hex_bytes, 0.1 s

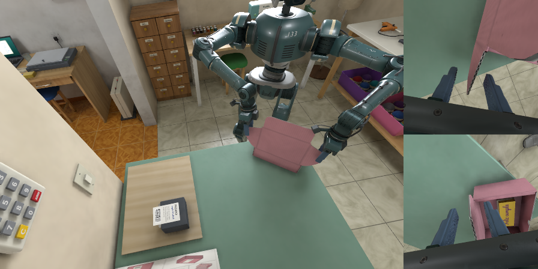R 174 745 614, 11 97 -22, 51 13 85, 44. L 453 745 450, -16 98 -8, 48 15 86, 46. Base. Camera 1727, -6 78 63, 100 8 0

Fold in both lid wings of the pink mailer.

804804801800800800F758077F9806800800800F2E800800800
